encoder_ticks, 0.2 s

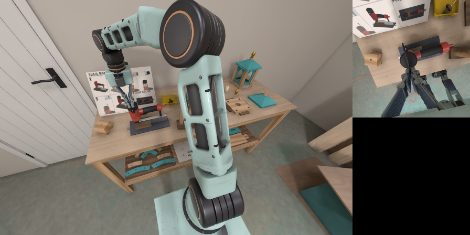R joints 3 28 36 81 -17 76 -145, 517 199 230, 0 0 -100, -2 -100 0, 3. Torso joints 282. Base. Camera -3 111 619, 66 -20 -72, -30 -96 0
2081,2366,2462,2973,1859,2913,400,3,282,0,0,2048

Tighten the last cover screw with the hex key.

2091,2369,2475,2979,1855,2905,341,0,282,0,0,2048
